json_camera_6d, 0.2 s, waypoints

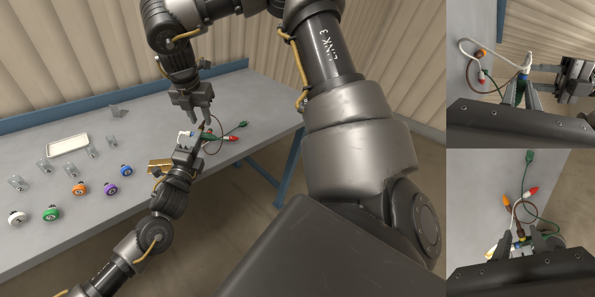R -67 -87 613, 18 60 78, 94 13 -32, 37. L -74 -35 608, 28 -79 55, -6 -58 -81, 18. Camera 487, 0 -74 -67
{"right": {"position": [-0.067, -0.087, 0.613], "rotation": [0.294, -0.788, 0.541, 0.939, 0.132, -0.318], "gripper": 0.037}, "left": {"position": [-0.074, -0.035, 0.608], "rotation": [-0.959, -0.189, 0.210, -0.062, -0.583, -0.810], "gripper": 0.018}}

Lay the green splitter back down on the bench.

{"right": {"position": [-0.067, -0.093, 0.598], "rotation": [0.515, -0.716, 0.470, 0.840, 0.314, -0.442], "gripper": 0.054}, "left": {"position": [-0.073, -0.035, 0.608], "rotation": [-0.959, -0.190, 0.210, -0.063, -0.582, -0.811], "gripper": 0.000}}
